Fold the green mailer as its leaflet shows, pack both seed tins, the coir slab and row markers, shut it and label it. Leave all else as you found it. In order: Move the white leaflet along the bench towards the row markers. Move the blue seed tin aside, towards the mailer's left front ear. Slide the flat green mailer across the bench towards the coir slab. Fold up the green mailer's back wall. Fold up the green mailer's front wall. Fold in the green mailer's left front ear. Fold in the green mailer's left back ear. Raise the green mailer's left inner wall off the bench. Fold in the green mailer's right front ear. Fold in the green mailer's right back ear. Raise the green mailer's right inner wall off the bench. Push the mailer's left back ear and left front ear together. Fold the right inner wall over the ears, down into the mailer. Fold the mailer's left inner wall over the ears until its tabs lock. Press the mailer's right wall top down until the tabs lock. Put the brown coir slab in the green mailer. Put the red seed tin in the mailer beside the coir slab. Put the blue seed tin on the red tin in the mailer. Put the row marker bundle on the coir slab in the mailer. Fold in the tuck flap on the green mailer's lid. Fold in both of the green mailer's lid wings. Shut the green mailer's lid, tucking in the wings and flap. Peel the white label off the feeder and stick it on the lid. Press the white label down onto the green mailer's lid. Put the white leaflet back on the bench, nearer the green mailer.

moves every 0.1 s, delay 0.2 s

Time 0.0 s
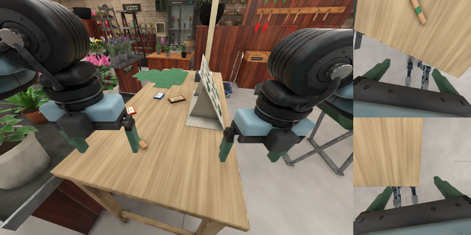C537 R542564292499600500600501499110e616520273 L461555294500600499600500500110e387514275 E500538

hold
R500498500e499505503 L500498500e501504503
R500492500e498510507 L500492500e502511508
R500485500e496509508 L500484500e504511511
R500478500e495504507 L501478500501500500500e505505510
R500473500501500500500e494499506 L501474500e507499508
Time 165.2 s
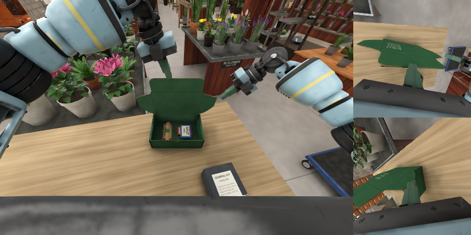C549 R552590357436577501577564499000e614559285 L494559350531595500595469501000e419527303 E500550

L501544482
L501542491
R500499501 L501530494
L501507490
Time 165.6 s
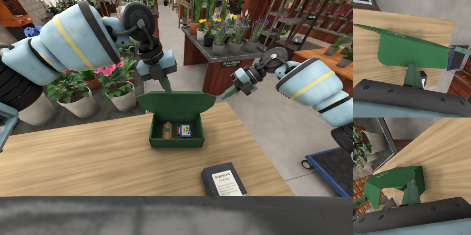C549 R552590357436577501577564499000e614559285 L494570339531595500595469501000e411533302 E500550

L500486486
L498478485
L493480487
L481490492499501501500
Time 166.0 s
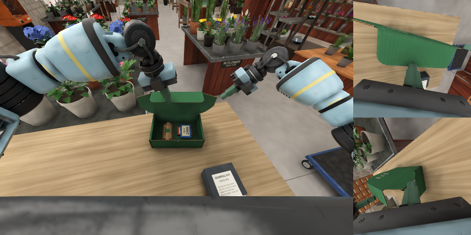C549 R552590357436577501577564499000e614559285 L494573335531595500595469501000e409535301 E500550

L468499497
L455505501500500502500e468502485
L447508502e463502480
L446511506500500499500
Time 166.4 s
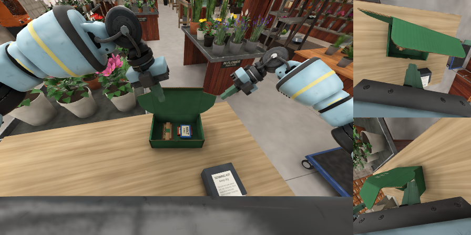C549 R552590357436577501577564499000e614559285 L486569331530595499595470501000e402533298 E500550

L448515513499500495500
L455520522499500490500
L461522530500500485500
L467524533500500483500
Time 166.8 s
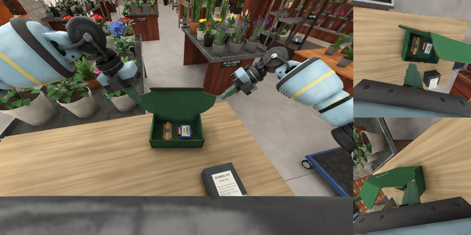C549 R552590357436577501577564499000e614559285 L463573334532595499595468501000e385538289 E500550

L472523534501500482500
L479519530501500485500
L488515524500500489500
L504510518500500493500
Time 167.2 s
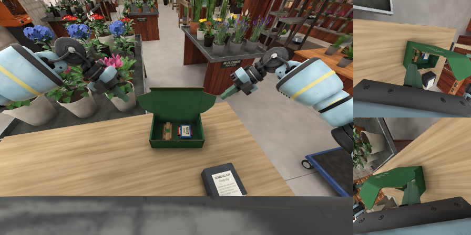C549 R552590357436577501577564499000e614559285 L448583348555584499584445501000e379548283 E500550

L515507513
L513503507
hold
hold
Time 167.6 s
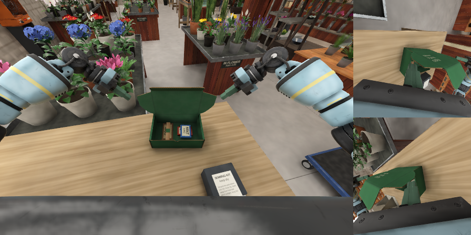C549 R552590357436577501577564499000e614559285 L448588357565576499576435501000e383553286 E500550

hold
R493500498 L507500499501499500500
R487500497 L514500498
R487501498 L513500498
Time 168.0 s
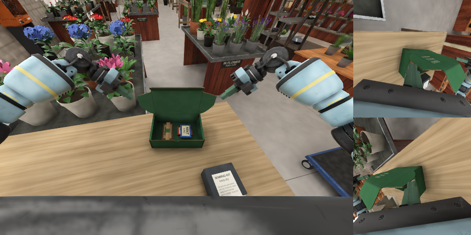C549 R552590357436577501577564499000e614559285 L449589357564577499577436501000e384553287 E500550

R491501498 L509500498
R495501495 L505501495e498498499
R498501491 L503502491e494498495
R498502489 L503503489
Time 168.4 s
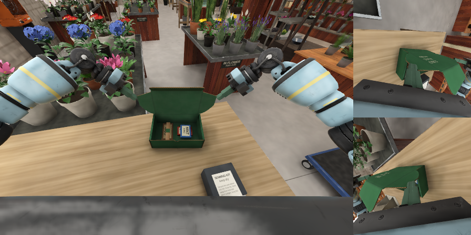C549 R547590356436577501577564499000e613559285 L454588357564577500577436501000e385553287 E500550

R497502489 L504503488
R495503487 L506503487
R493503485e509500493 L508503485
R488503482 L513504481499501499500
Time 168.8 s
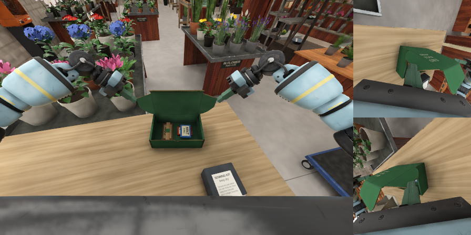C549 R547590352437577502577563499000e616560283 L454589353564577501577436501000e382553285 E500550

R483503480 L518504479
R476503481 L525504481
R472504484 L529504483
R470503488 L531503489e507499507
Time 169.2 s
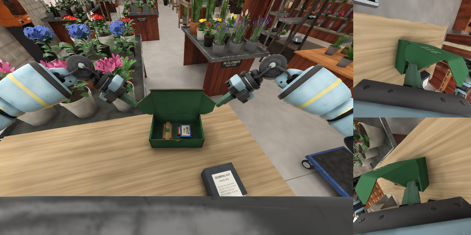C549 R543590344436577501577564499000e619560280 L458589345564576500576436501000e378554282 E500550

R474501493 L527501494
R497499500 L503499500
R521498505 L479498504
R531496509 L468496509
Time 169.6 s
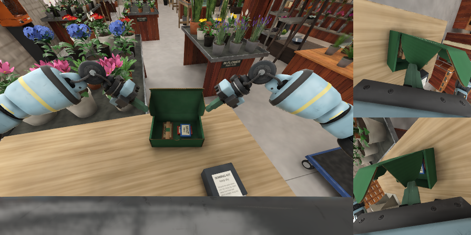C549 R531591338436577501577564499000e617561281 L470590339564577500577436501000e381554284 E500550

R528494514 L471494514
R516492521 L483492521
R504492524 L496491525
R499494516 L501495516
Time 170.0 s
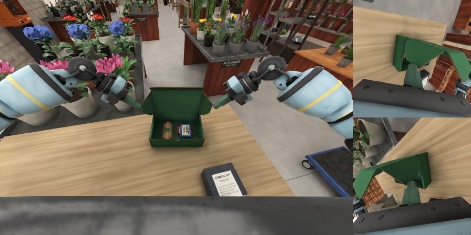C549 R542589343436577501577564499000e620560279 L459588343565576500576435501000e378553282 E500550

L501499505
hold
hold
hold
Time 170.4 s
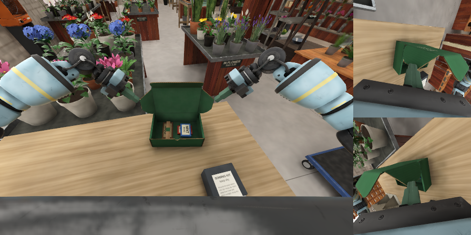C549 R543587349436577501577564499000e616559283 L458586350565576499576435501000e382552285 E500550

R492500515500505501500 L507499515501494500500
R484499528500509501500 L515497528501489500500
R480499528500509500500 L520498526500490500500e518494515
R479500520500507500500 L520499518500493500500
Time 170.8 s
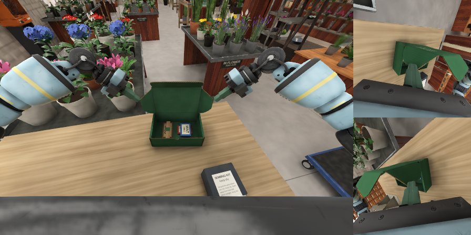C549 R542587352436577503577564497000e615559285 L459585352565576502576435504000e383552286 E500550

R480500508 L518499507
R484500499 L515500499
R487500497 L513500497
R489500499 L510500499
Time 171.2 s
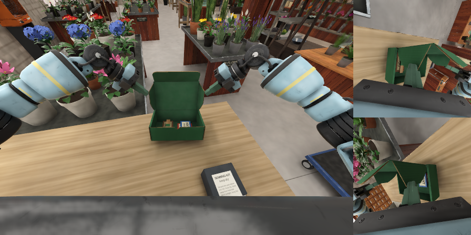C549 R533586360436576509576565489000e607558290 L468585360564576509575435512000e390551291 E500550

L506500500
hold
R500500500
hold
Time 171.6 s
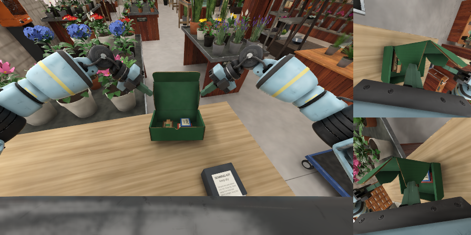C549 R529586359436576509576565489000e605558291 L472585360564576509576435512000e391551293 E500550

hold
R500501495 L500501495
R500501489e509498495 L500501489
R500501486 L500501485
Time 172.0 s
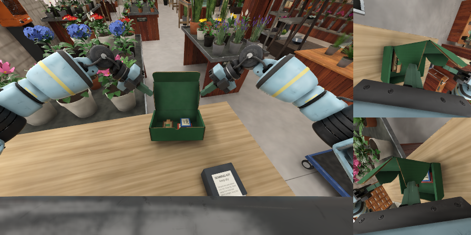C549 R529586359436576509576565489000e606558291 L472585359564576509575435512000e391551293 E500550

R500501486 L501501485
R499502486 L501502486
R500502486 L500503486
R500502487 L500503486
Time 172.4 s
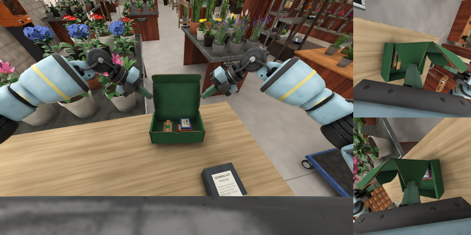C549 R529587354436576509576565489000e610558288 L472585354564576509576436512000e387551290 E500550

R500502488 L500503487
R499503490500500499500 L501502489
R500502492 L501502492
R500502493 L501502493
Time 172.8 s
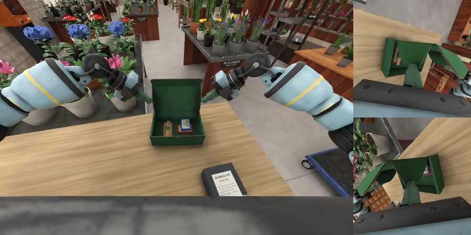C549 R529587348436576509576565489000e613559285 L472586348564576509576436512000e384552287 E500550

R501502494 L499502494
R507501497 L493501496
R514500500 L486500499
R519500503 L481500503
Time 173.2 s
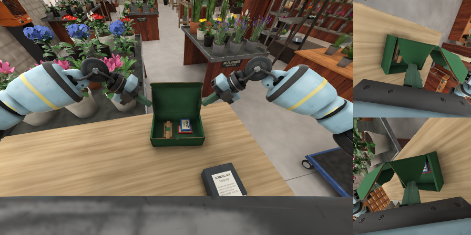C549 R529588344437577509576564489000e615559283 L472587344564577509576436512000e382552285 E500550

R522500506 L478500506
R524501509 L475500509e493495494
R524500512 L475500512e495496496
R519499516 L481499516
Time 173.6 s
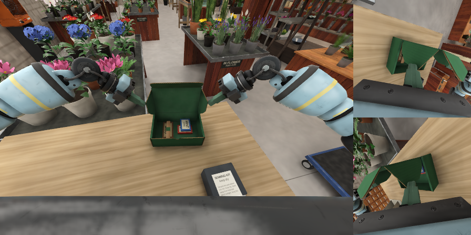C549 R537588346437577510576564489000e618559281 L464587345564576509576435512000e378552282 E500550

R510498519500500501500 L489498520
R499496523 L500496525
R491496525 L509496526
R483496519 L517496520
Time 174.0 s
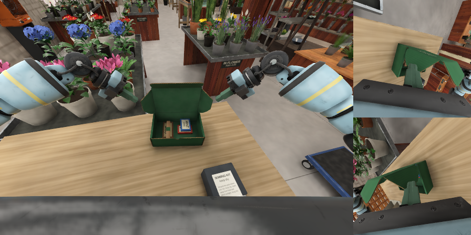C549 R545588352436576509576565489000e618559281 L456586352564576509575435512000e379551283 E500550

R480498511 L520498511
R486498504 L513499504
L504499501
hold
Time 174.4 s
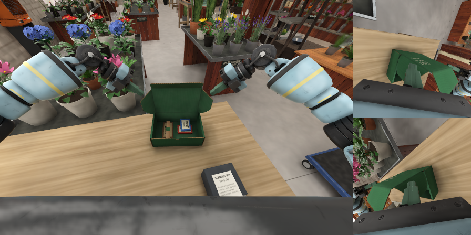C549 R539586360436576509576565489000e609558288 L462585360564576509575435512000e387551290 E500550

hold
R495501501500499499500 L505501499500498500500
R490501502 L510502498
R488501501 L512502498500499500500
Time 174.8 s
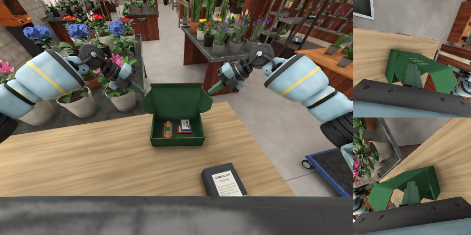C549 R538586361436576510576565489000e609558289 L463585361564576509575435512000e388551290 E500550

R490501499 L511500499
R491500498 L510500498
R491500498 L509500498
R490500498 L510500498
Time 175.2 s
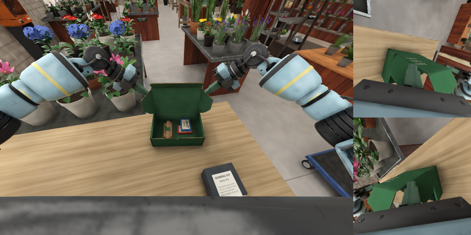C549 R533586361437577509576564490000e606558291 L468585360564576511575435513000e389551291 E500550

R490500499 L511500499
R493500500
hold
L505500500
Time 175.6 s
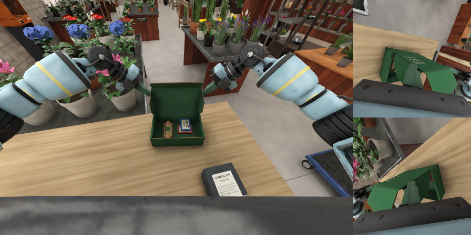C549 R530586360437577509577563490000e605558291 L471585360563577511576436514000e390551292 E500550

R495500500500499501500
hold
hold
R496501495 L505502495
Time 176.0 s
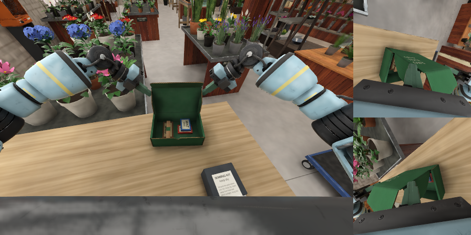C549 R530586360437577508577563490000e605557292 L471585360563577511576436514000e391551292 E500550

R496502489e507500495 L506503489500500499500
R496504483e511501492 L506504482
R496505478 L506506478
R496508474 L506508473
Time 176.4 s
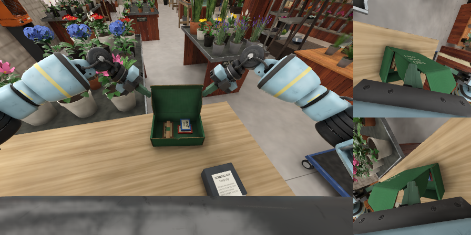C549 R530587358437577509577563490000e607558291 L471586357563577511576436514000e389551291 E500550

R496511471 L506511470
R496514471 L507514470e487503489
R496516472 L507517471
R496519474 L506519472
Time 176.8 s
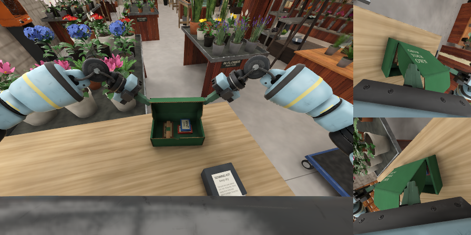C549 R531590347437577509577564490000e614560285 L471589346563577512576436514000e383552286 E500550

R496521476 L506521474
R496523478 L506523477
R496523481 L506523481
R496522484 L505522484
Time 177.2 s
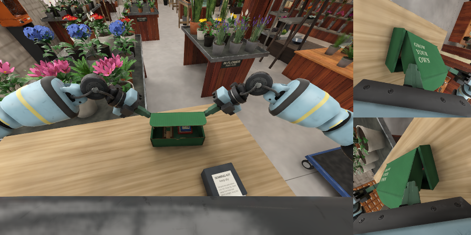C549 R531598336437577509577564490000e620563278 L471596335563577512576436514000e377554281 E500550

R497519487 L504519487
R500511492 L500511492499501499500
R505502496 L496502496
R509498498 L492498497
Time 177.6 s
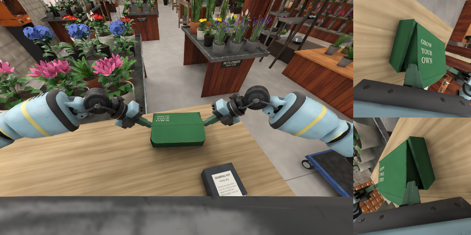C549 R531606330437577509576564490000e622566274 L472605329563577511576436514000e375558277 E500550

R512498497 L488498496
R515498494 L485498493
R517498492e513492487 L484498491
R511499494 L489499494
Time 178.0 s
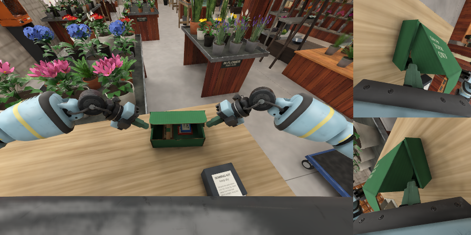C549 R535605329436577508576564491000e625566271 L467604328563577511575436514000e373558274 E500550

R504499498 L496500498
hold
hold
R500485503498507494511 L491503517500503498513
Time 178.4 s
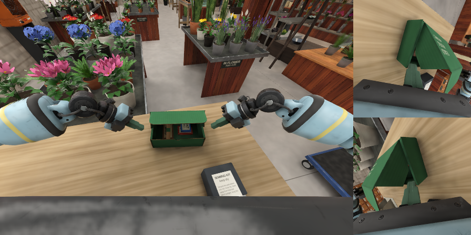C549 R539605327436577508576564491000e628564268 L464604326563577511575436514000e369557270 E500550

R500468506495514488527 L481506535501506496529
R500458509493518485500 L478509546501507495500e514508516
R499456509492520484524 L482512551501507495525e523510524
R493457507493523485500 L495517552501506497500e533514531
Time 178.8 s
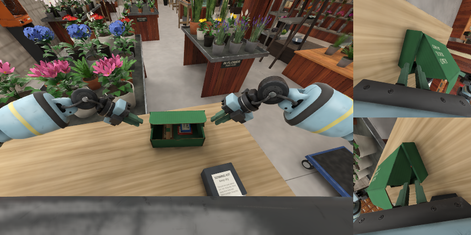C549 R539596328447584512581554477023e627560271 L458605336567574507573433509025e371559272 E500550

R484462505495526487507 L509524551501503499507e543516536
R474473503497529491500 L522528545500501500500e549515535
R464482501499531495506 L530525537
R457491498501532498500 L539522521
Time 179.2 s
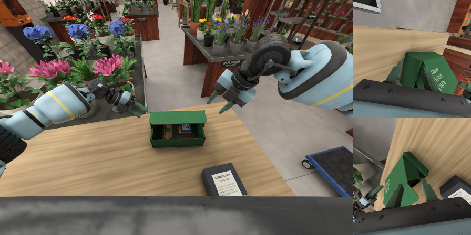C549 R534578331471594518575534443047e617547284 L459614358571570502570429503049e385564285 E500550

R454496497503533500505 L546518504
R452497496504533501500 L540512494
R452498496504532501504 L526507490
R458498496503528501500 L512503493501500500500
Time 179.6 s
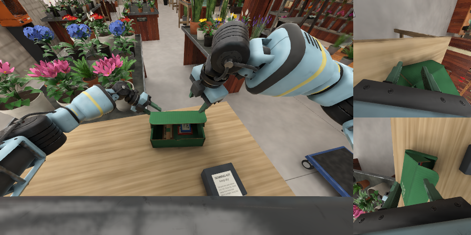C549 R515575331486594530540533415058e599541296 L476623364571570502570429504049e403569294 E500550

R466499497502523501500 L504501497
R479500498502515501500
R492500499
hold
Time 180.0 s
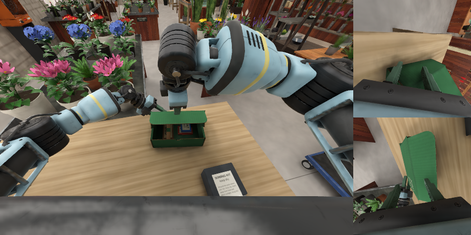C549 R498574330499593537504537407062e576537304 L481624362571570502570429503049e405571294 E500550

hold
R501512497499499501500 L499500497500499500500
R501523494 L498499494500498499500
R501526494500499501500 L499499495500498499500
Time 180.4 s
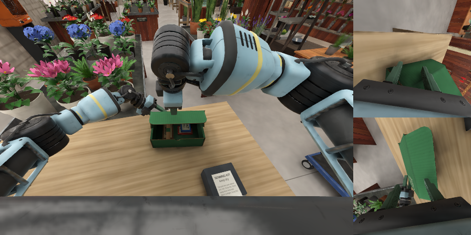C549 R497574329499593538502538407062e573537304 L481624362571570503570429503049e405571294 E500550

R500524495 L500499498
R500524495
R500524496
R500523499
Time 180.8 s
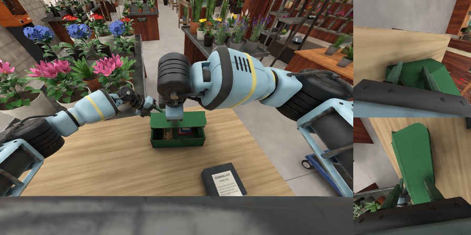C549 R497586327497593537503537407062e575543304 L481624360571570504570428505049e402571293 E500550

R500524503
R500524507
R500524509
R499523510
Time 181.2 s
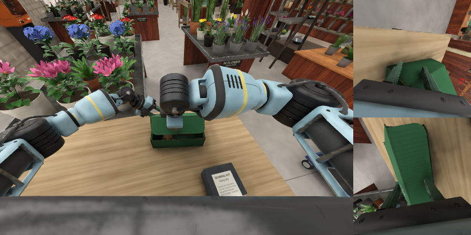C549 R497596326497593537503537407062e576549304 L481624360571570504570428505049e402571293 E500550

R499523510
R499522505
R500521499
R500513498
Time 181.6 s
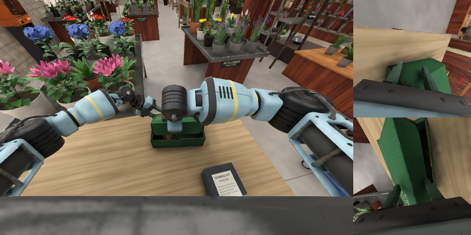C549 R497606330498593536503536407062e575554303 L480624360571570504570429505049e402571293 E500550

hold
hold
hold
R501507493499500500522 L493495510499500501500
R501513486499501500537 L483489519499500503500
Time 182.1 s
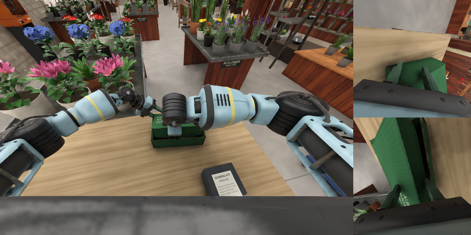C549 R497610329497593538503538407063e575557303 L480624360571570504570428504049e402571293 E500550

R501516485 L470480515500499506500
R501518486499500500500 L462475505499500510500
R500517491 L461474501499500510500
R500516494 L469478500499500509500
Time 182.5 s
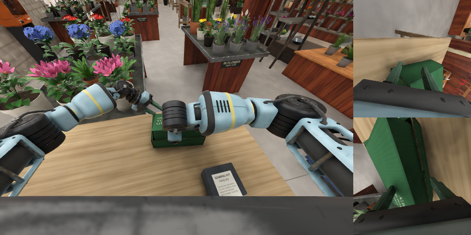C549 R497614324498593538502538407099e576559302 L473619365568573504573432505049e402567295 E500550

R500515497 L482488500
R500513497 L494496501
R500508498 L500501500500500500500
R500501499 L501500500
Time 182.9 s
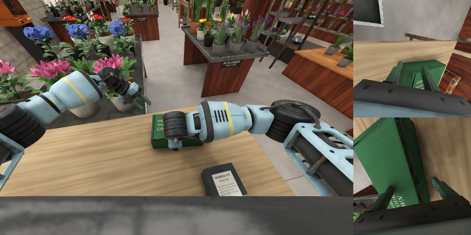C549 R498620322497593538503538407100e576563301 L460610366558581503581442506049e396559294 E500550

R500491499
R500478499
R500465501
R500459500
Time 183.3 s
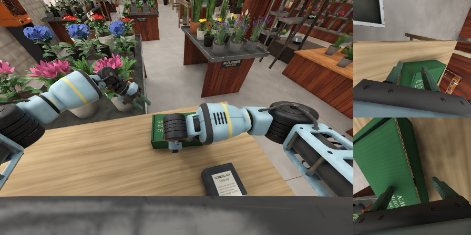C549 R498621321498593537503537407100e576563301 L460610365558581503581442506049e396559294 E500550

R500463500
R500473500
R500485500
hold
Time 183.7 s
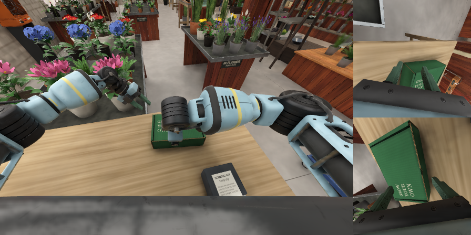C549 R498605322497593537503537407100e576555303 L460610366558581503581442506049e396559294 E500550

hold
hold
L500484500500500500506e497488501
L500468500500500500510
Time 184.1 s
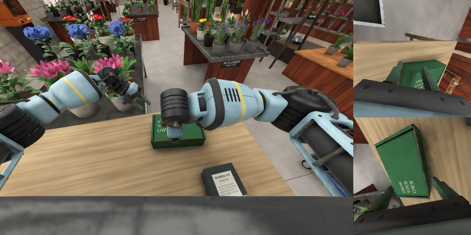C549 R498601322497593537503537407100e576553303 L460610366558581503581442506049e396559294 E500550

L500465500
L500471500
L500483500
L500495500
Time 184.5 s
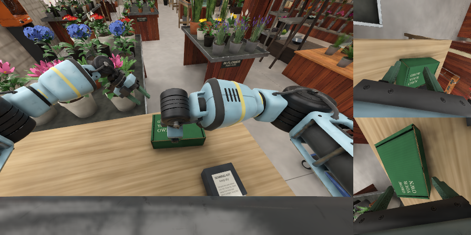C549 R498601322497593537503537407100e576553303 L460598366558581503581442506059e394553294 E500550

hold
hold
B500500499
B496498492
B490496479
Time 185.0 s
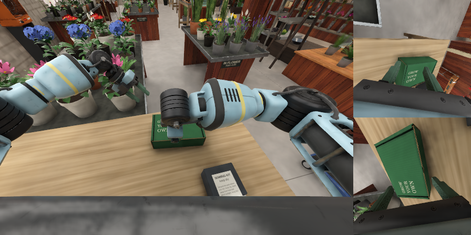C549 R498601321497593537503537407100e576553303 L460595366558581503581442506059e394551294 E500550

B482494464
B476491451
B471490440
B468489434
